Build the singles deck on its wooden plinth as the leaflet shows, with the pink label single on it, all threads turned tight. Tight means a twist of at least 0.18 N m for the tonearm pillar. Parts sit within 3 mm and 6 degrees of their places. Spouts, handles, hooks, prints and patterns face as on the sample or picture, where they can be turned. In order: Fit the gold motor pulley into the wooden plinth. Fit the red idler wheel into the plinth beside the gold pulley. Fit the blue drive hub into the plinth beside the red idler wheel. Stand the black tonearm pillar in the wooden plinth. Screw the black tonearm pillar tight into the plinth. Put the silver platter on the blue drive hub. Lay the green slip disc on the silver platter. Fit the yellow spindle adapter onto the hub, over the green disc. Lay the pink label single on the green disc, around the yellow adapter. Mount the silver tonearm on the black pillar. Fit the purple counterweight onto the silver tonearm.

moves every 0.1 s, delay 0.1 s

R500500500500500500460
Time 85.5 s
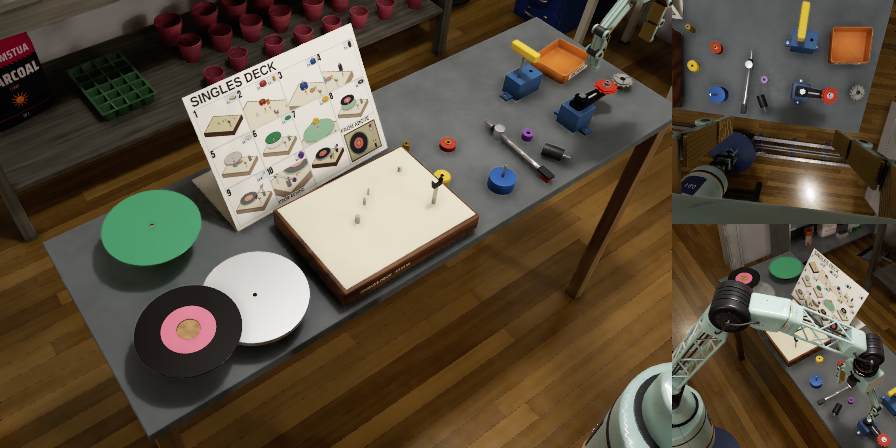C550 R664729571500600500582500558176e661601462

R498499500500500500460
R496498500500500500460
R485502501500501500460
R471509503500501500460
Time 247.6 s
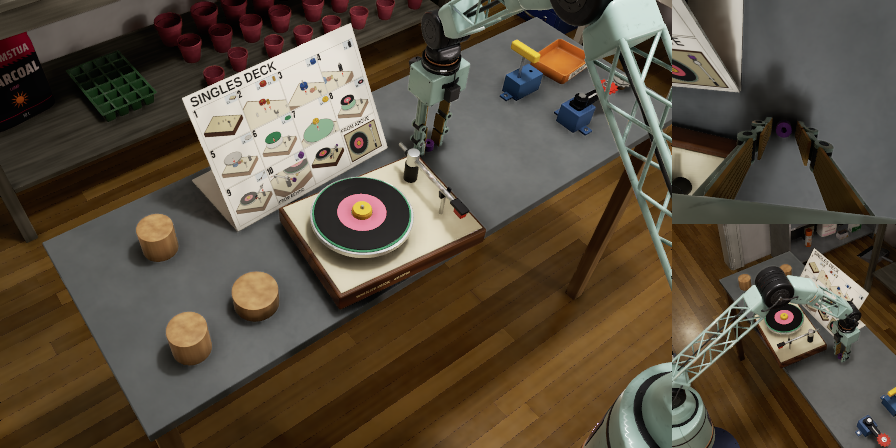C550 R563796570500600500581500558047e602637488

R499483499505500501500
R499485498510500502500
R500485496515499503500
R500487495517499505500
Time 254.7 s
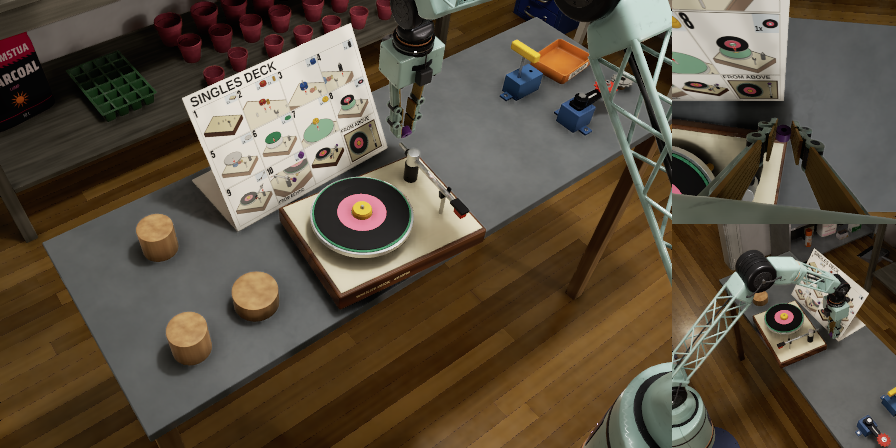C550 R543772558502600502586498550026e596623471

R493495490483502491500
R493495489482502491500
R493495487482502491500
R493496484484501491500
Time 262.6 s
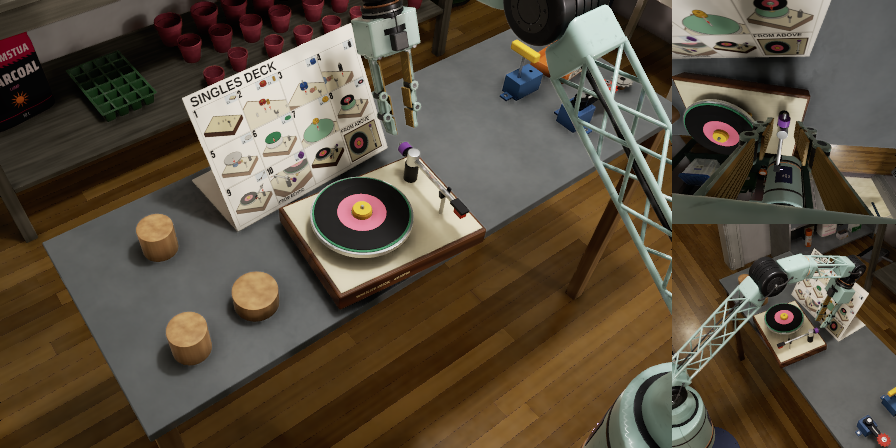C550 R539754541521591463587500549043e585640480

done
